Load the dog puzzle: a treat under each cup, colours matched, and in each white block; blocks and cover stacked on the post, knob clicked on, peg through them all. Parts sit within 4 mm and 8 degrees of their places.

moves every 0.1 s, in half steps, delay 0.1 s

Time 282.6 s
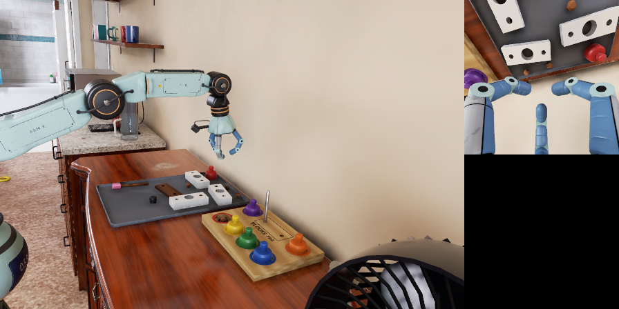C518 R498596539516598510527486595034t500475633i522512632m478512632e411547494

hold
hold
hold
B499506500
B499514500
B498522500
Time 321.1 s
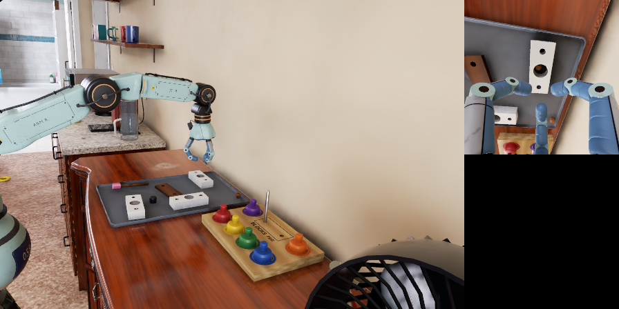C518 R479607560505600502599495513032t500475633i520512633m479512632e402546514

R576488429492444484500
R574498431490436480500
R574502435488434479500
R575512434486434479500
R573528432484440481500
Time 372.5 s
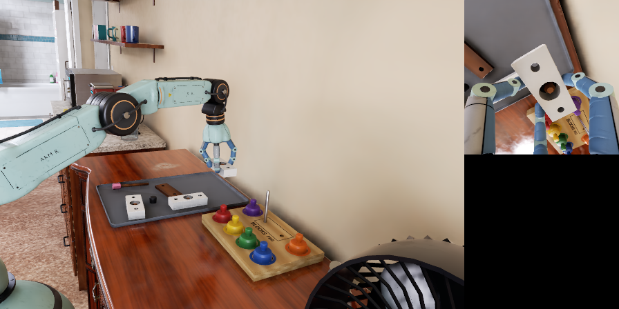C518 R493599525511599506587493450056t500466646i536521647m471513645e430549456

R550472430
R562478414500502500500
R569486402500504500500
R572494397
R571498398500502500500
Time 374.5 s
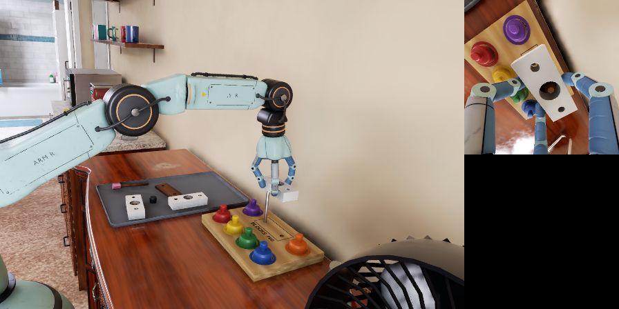C518 R532594470512599506584493446056t500466646i537521647m472514645e447540428

R497520498
R498518499
R500512500501500498500
hold
hold
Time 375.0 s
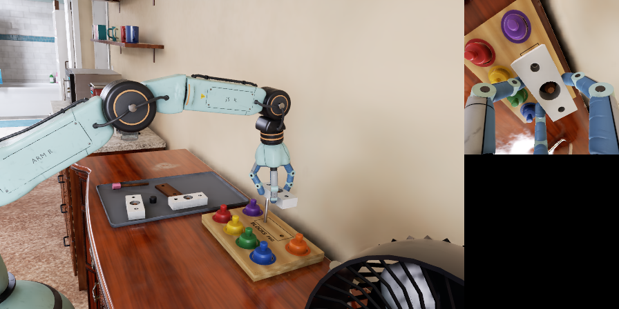C518 R532599470513599506585492448056t500466646i537521647m472514645e446538428

hold
R498524499
R498550499
R500566500
R500572500
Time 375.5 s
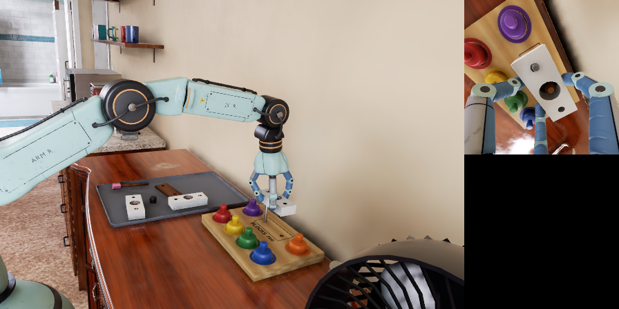C518 R532606470513599506585492448056t500466646i537521647m472514645e446538428

R500568497
R500554497
R500538500
R499526502
R500512500
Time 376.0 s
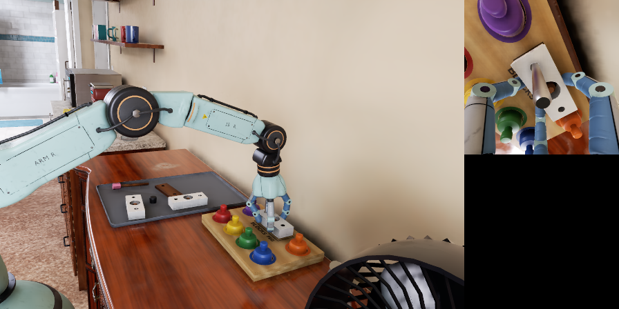C518 R532621470513599506585492448055t500466646i537521647m472514645e448541429

hold
hold
Rm509502498
Rt500505499i488492498m506500499
R498500499t500502500i496497500m502500500
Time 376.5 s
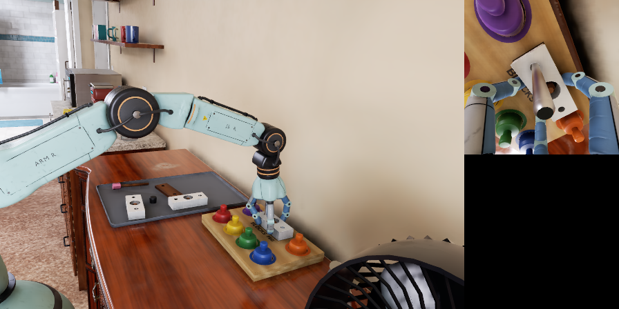C518 R532622470513599506585492448056t500466646i537521647m472514645e448542429

Rt500499500i501500500m499500500
R500500500t500497500i502501500m497502500
Rt500495500i504502500m495503500
Rt500488500i507505499m488509500
Ri505504500m490508501
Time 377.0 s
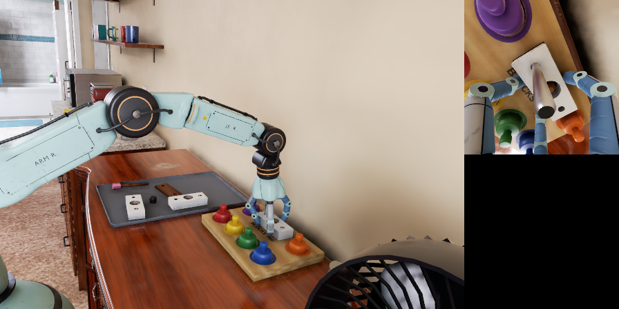C518 R532622470513599506585492448064t500462646i541523647m468516646e448542429

Ri500501500
Rt500498501i497498500
hold
Rm500501500
hold
Ri499500500
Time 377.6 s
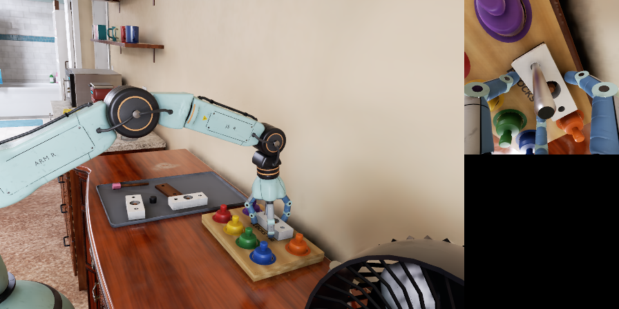C518 R532622470513599506585492448078t500453647i541524647m459523646e448542429

R500498500t500494500i504503500m495503500
R500488500
R500474500
R500454500i502501500
R499434502
R488416509
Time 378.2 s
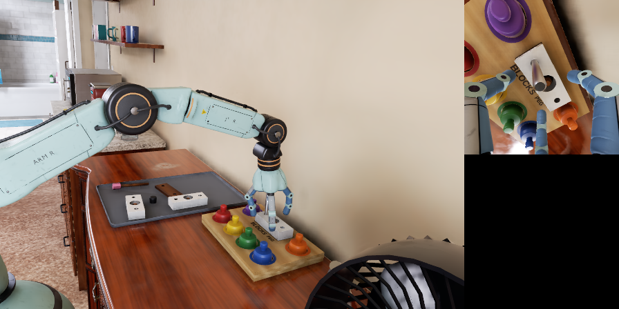C518 R532614470513599507585492448089t500447647i545526647m455526646e447540429

R473404520500496500500
R446424539499482502500
R421454556498464503500
R416480559496450505500
R420494557496440505500
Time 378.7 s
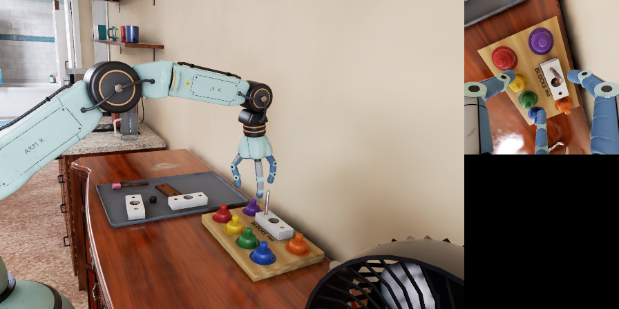C518 R518596479511599508593492465089t500447647i545526647m455526646e438530431

R427500550498436503500
R431500548499436504500
R432500547500436503500
R435502546500436503500
R435500546502436504500
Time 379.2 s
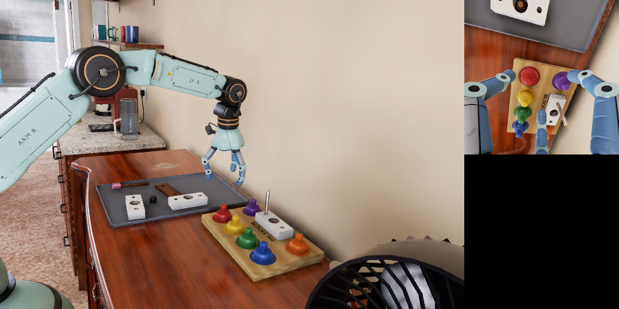C518 R498596493503599510597494525089t500447647i545526647m455526646e428523435

R434500545503436502500
R428502549504436501500
R423508552504438501500
R426534552504446501500
R436558545504456501500
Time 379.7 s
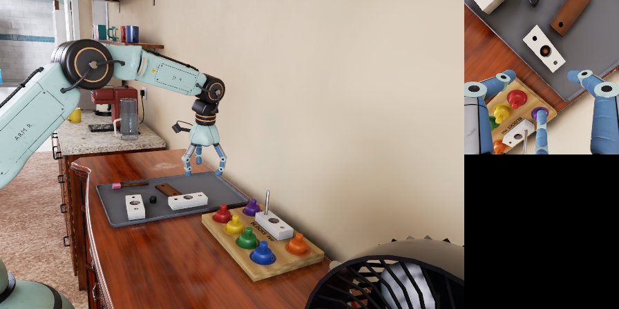C518 R478597507496599512566493575089t500447647i545526647m455526646e420521440

R460572527503474502500
R482574511
R496558502
R500538500
R500518500
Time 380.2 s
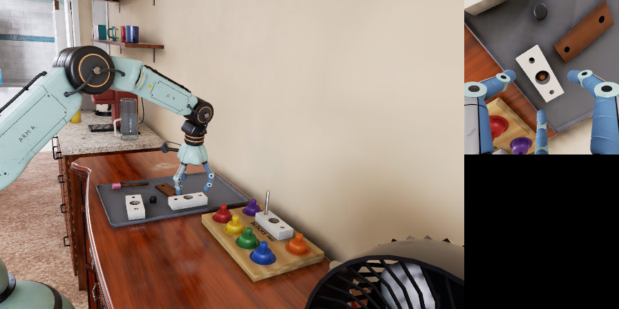C518 R471615512493599513553493584089t500447647i545526647m455526646e418524445

hold
hold
R501500498
R501504498
R498516499
R498532499
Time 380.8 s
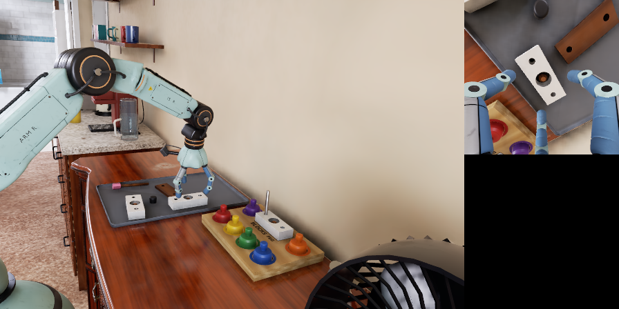C518 R471617512493599513554493584089t500447647i545526647m455526646e419525446

R500538497
R500538497
R500534497
R500526497
R500512500
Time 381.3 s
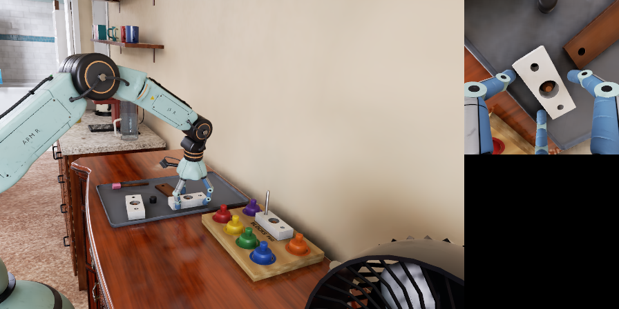C518 R471627511493599513553493584089t500447647i545526647m455526646e420528448

hold
hold
hold
Rt500512500i490494500m510494500
hold
Rt500512500i490494500m510494500
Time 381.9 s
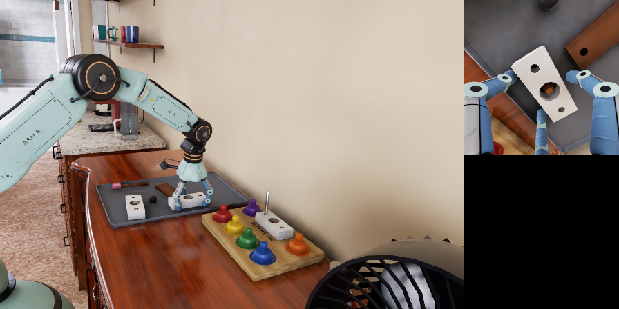C518 R471627511493599513553493584078t500454647i541524647m459524647e421528448

Rt500513500i489494500m510494500
Rt500508499i499499499m507496500
Rt500503498i494496498m504498499
Rt500504497i488492496m507498497
Rt500506498i483490496m510497497
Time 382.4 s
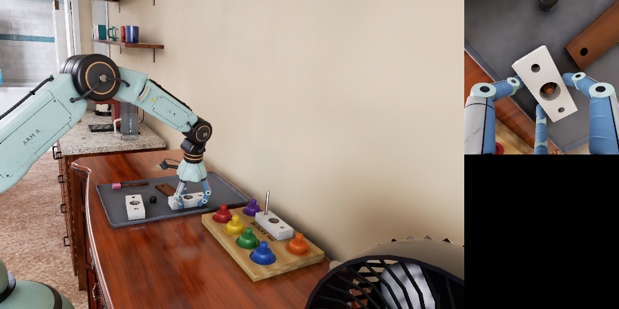C518 R471627511493599513553493584061t500464646i537521647m467517646e421528448

Ri485491496
Rt500509499i484490496m511498498
Rt500509498i485491496
Rm511499498
R500498500498500499500t500508498m511499498
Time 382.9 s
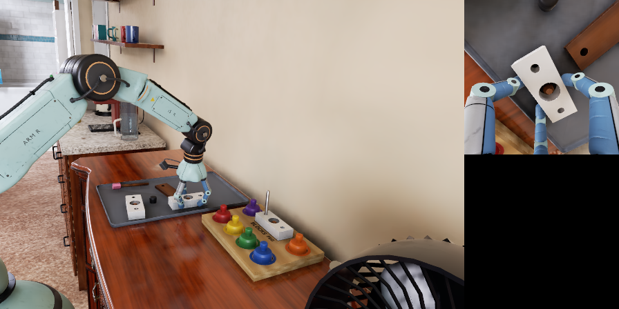C518 R471627511493599513554493584058t500465646i536521646m469516646e421528448

R500494500497500498500
R500488500497500498500m511500497
R500480500
R502470501
R502458501t500507498i485490496m511501497
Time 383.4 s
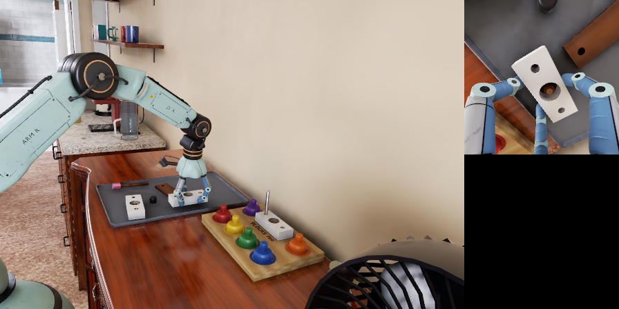C518 R471624511494599511553493584058t500465646i536521646m470517646e420527448

R501442498
R506426495
R516418489t500508498i484491497m509495498
R525422484
R538434476499502502500
